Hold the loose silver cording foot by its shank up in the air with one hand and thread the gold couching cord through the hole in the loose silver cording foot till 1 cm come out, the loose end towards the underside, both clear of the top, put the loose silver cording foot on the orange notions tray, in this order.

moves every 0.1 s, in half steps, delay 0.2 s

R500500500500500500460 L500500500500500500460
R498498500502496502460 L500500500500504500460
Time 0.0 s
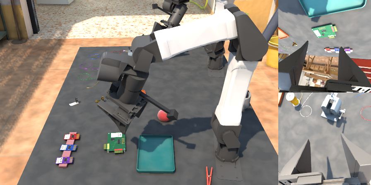C531 R519634594449579467443498582075 L491634428465589530453511412075

R496494498506490504460 L502498502502512502460
R494488496512480508482 L508498508502524502500
R490480494518470511500 L516496511504536502500
R486474491523464515500 L525496517504542502500
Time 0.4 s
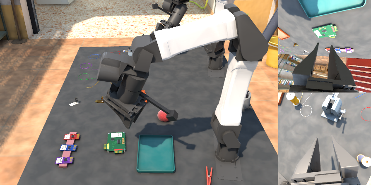C531 R519634593449579467440495580022 L491634429467589532448511415028

R484472489525462515500 L533494521504546504500
R481474485525460515500 L541494527504546506500
R479476483524460513500 L553496532506548506500
R477478481524460513500 L566500542506550504500
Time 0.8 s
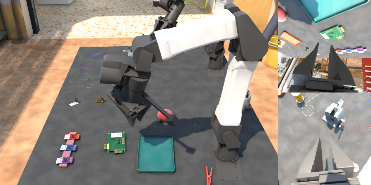C531 R516629591449579467426479563022 L496634431474588541429511431028

R475478479527460515500 L574502545506550502500
R473478477527458515500 L578504547504548502500
R471478473527458515500 L582504549504548502500
R471480473526460513500 L588506551506548504500
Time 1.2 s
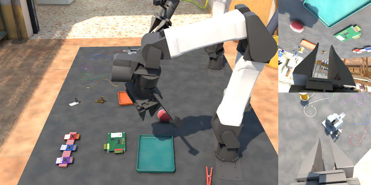C531 R513626588449579466417466544022 L505634437484586548414511451028

R471482471524460513500 L592508551506548504500
R469484471524460513500 L596510553506548504500
R467486471525460515500 L596512555504550502500
R465488469527460515500 L596516555504550502500
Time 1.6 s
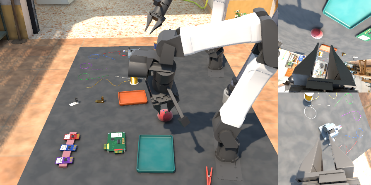C531 R507622583450580466413452514022 L521635446497585553403510479028

R463492469527460515500 L594520557504550502500
R459494469527460515500 L594522553504550502500
R455498470527460517500 L594522551506548502500
R451500468527460517500 L592522547506548502500
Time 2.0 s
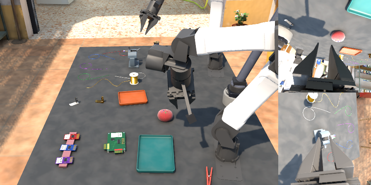C531 R502620577452580466417445488022 L536637456511584554401508508028

R449502468527460517500 L590522541504548502500
R445506466527460517500 L586522541504548504500
R443508466527460517500 L580524541504548504500
R441512464527460517500 L571526539504546504500
